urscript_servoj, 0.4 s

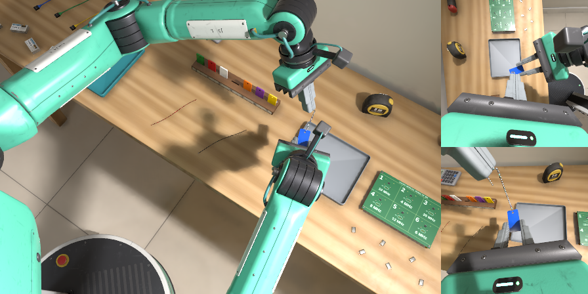R joints 59 -9 -48 66 -135 68 -8, 710 230 146, 35 61 -71, 87 -49 0, 24. L joints 76 44 -55 82 -94 90 -25, 717 275 250, 22 -37 -90, -85 -52 0, 0. Torso joints 602. Camera 457 -87 975, 7 39 -92, 98 -20 0
servoj([1.0316, -0.1642, -0.8426, 1.1577, -2.3612, 1.1796, -0.1322]) # right
rq_move(200) # right
servoj([1.3240, 0.7641, -0.9537, 1.4299, -1.6327, 1.5668, -0.4285]) # left
rq_move(255) # left
set_torso([0.602])

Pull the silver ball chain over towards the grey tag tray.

servoj([1.0405, -0.1637, -0.8394, 1.1569, -2.3558, 1.1860, -0.1318]) # right
rq_move(255) # right
rq_move(253) # left
